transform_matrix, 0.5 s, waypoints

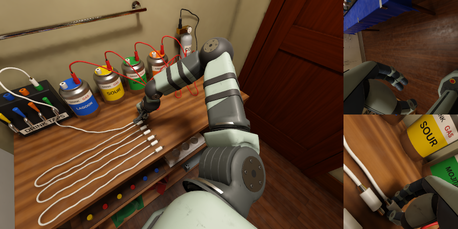R 509 -331 13, 0 -7 -100, 98 -21 1, 11, tips 12 26 104, 20 49 106, 5 49 105, -8 34 53. L 127 451 243, -6 -59 -81, 76 -55 35, 27, tips 13 -20 104, 20 -59 105, 5 -59 106, -8 -34 55. Base. Head -51 50. Camera 101 -59 583, 41 -50 -77, -77 -64 0
right matrix: 0.208 0.978 -0.003 0.509 0.976 -0.208 -0.066 -0.331 -0.065 0.011 -0.998 0.013; gripper: 0.011; thumb: 0.012 0.026 0.104; index: 0.020 0.049 0.106; middle: 0.005 0.049 0.105; ring: -0.008 0.034 0.053
left matrix: 0.652 0.756 -0.059 0.127 0.590 -0.555 -0.587 0.451 -0.477 0.348 -0.808 0.243; gripper: 0.027; thumb: 0.013 -0.020 0.104; index: 0.020 -0.059 0.105; middle: 0.005 -0.059 0.106; ring: -0.008 -0.034 0.055
base: 0.000 0.000 0.000
head: -0.882 0.872

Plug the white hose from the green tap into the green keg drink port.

right matrix: 0.205 0.978 -0.021 0.505 0.976 -0.206 -0.069 -0.333 -0.072 -0.006 -0.997 0.042; gripper: 0.000; thumb: 0.014 0.045 0.097; index: 0.018 0.036 0.101; middle: 0.004 0.041 0.101; ring: -0.008 0.034 0.049
left matrix: 0.651 0.756 -0.060 0.127 0.590 -0.555 -0.587 0.451 -0.477 0.347 -0.808 0.243; thumb: 0.012 -0.019 0.104; middle: 0.006 -0.060 0.105
base: 0.000 0.000 -0.001
